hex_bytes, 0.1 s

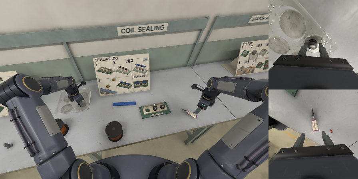R 413 634 392, 0 100 0, 60 0 80, 60. L -401 711 482, 0 100 0, 76 0 -65, 40. Base. Head 0 49. Camera 742, 0 75 66, 100 0 0

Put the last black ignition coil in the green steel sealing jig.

800800800800800800737800800800800800800A9C800800800800800
